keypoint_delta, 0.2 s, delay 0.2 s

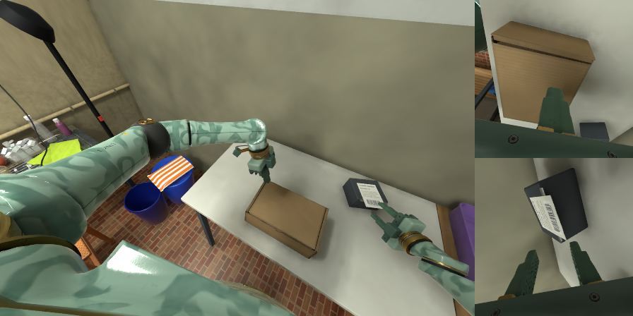R 519 587 272, 2 42 91, -18 89 -41, 44. L 111 524 372, 28 94 -18, 53 1 85, 0. Base. Camera 701, 0 74 68, 100 0 0

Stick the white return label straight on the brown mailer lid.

R509509502516488500532492505 L500500500502500504498500496 B500500500
